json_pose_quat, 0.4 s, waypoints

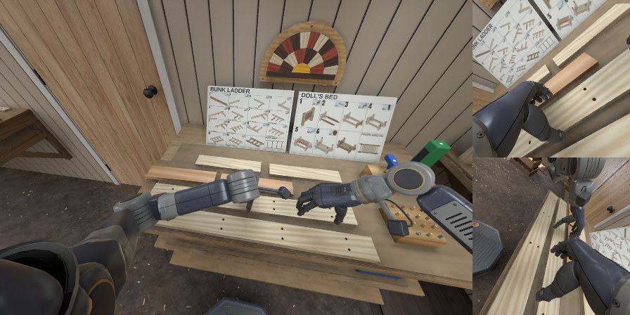R 403 -183 937, 1 -1 -100, 14 99 0, 88, tips 15 -5 125, 21 99 126, 4 98 126, -12 99 122, -28 99 105. L 466 26 887, -1 0 -100, -100 1 1, 80, tips 15 0 125, 21 -94 126, 4 -94 125, -13 -95 122, -27 -92 108. Base. Head 10 44. Camera 114 14 1418, 71 13 -69, 18 -98 0
{"right": {"position": [0.403, -0.183, 0.937], "rotation": [0.007, 0.068, 0.998, -0.003], "gripper": 0.088, "thumb": [0.015, -0.005, 0.125], "index": [0.021, 0.099, 0.126], "middle": [0.004, 0.098, 0.126], "ring": [-0.012, 0.099, 0.122], "little": [-0.028, 0.099, 0.105]}, "left": {"position": [0.466, 0.026, 0.887], "rotation": [0.002, 0.703, -0.711, -0.002], "gripper": 0.080, "thumb": [0.015, 0.000, 0.125], "index": [0.021, -0.094, 0.126], "middle": [0.004, -0.094, 0.125], "ring": [-0.013, -0.095, 0.122], "little": [-0.027, -0.092, 0.108]}, "base": [0.000, 0.000, 0.000], "head": [0.181, 0.763]}

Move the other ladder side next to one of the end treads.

{"right": {"position": [0.420, -0.237, 0.950], "rotation": [0.008, 0.281, 0.960, -0.001], "index": [0.020, 0.099, 0.126], "ring": [-0.012, 0.098, 0.122]}, "left": {"thumb": [0.015, 0.001, 0.125], "index": [0.021, -0.094, 0.125], "little": [-0.027, -0.095, 0.106]}}
